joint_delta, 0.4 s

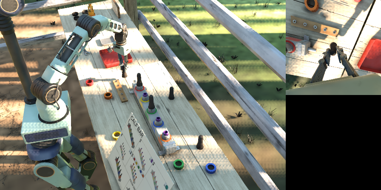R joints -35 51 20 77 -19 55 21, 434 440 97, 0 0 -100, -61 79 0, 24. Torso joints 396. Base. Camera 309 -1188 1268, 11 75 -65, 98 -19 -5

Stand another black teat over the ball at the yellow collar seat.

R587360513703519439459499 B500500500
